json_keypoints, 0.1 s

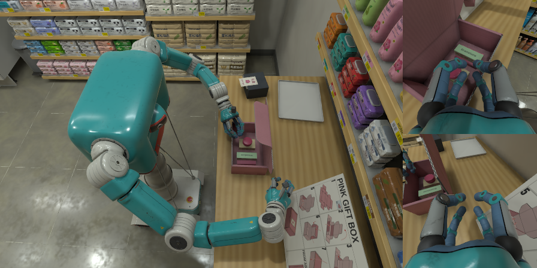R 605 -205 1012, 30 84 -45, 55 -54 -64, 25, tips 0 -19 123, 20 0 123, 0 20 124, -20 0 123. L 443 37 959, 45 -74 -51, -42 -68 61, 20, tips 0 17 124, 17 0 123, 0 -17 123, -16 0 123. Base. Camera 381 -563 1891, -9 54 -84, 99 9 -5
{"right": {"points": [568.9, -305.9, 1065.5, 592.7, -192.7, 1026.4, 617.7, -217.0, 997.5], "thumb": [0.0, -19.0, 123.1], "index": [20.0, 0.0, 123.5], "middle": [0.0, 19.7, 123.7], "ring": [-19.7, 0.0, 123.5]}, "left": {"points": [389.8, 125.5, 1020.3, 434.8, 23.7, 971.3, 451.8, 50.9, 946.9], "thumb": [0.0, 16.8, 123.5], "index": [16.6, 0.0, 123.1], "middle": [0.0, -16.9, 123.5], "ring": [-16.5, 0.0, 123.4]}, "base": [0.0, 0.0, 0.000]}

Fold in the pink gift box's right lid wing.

{"right": {"points": [589.2, -269.3, 1062.5, 620.5, -160.1, 1019.5, 639.7, -181.3, 995.8], "thumb": [0.0, -14.2, 121.4], "index": [13.3, 0.0, 120.7], "middle": [0.0, 12.1, 120.9], "ring": [-13.1, 0.0, 120.7]}, "left": {"points": [390.2, 125.3, 1006.6, 435.4, 24.4, 955.8, 452.3, 52.4, 931.6], "thumb": [0.0, 17.0, 123.7], "index": [16.3, 0.0, 123.3], "middle": [0.0, -17.2, 123.7], "ring": [-47.5, 0.0, 127.4]}}
